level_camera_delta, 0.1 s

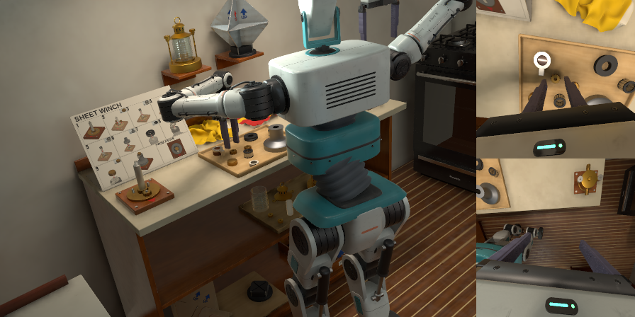R 472 431 1769, 0 100 0, 91 0 41, 128. L -126 744 1682, 0 100 0, 61 0 79, 45. Base. Camera 1648, -6 44 90, 99 13 0

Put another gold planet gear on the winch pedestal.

R500500500 L500500499500497500500 B500500500
